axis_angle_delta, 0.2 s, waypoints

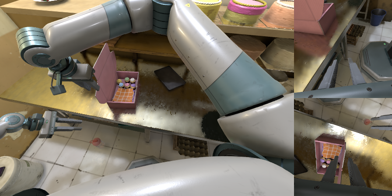R 506 172 273, 33 -8 -94, 23 97 -1, 30. L 445 336 38, 10 -70 -70, -99 -14 0, 33. Base. Head -12 54. Camera 126 -10 661, 57 -12 -81, -20 -98 0

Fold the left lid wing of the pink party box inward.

right position: 0.0 0.3 -0.1; rotation: 0.38 -0.32 -0.87 1.2
left position: 0.0 -0.1 0.0; rotation: 0.83 -0.55 0.07 0.3
base: 0.0 -0.1 0.0
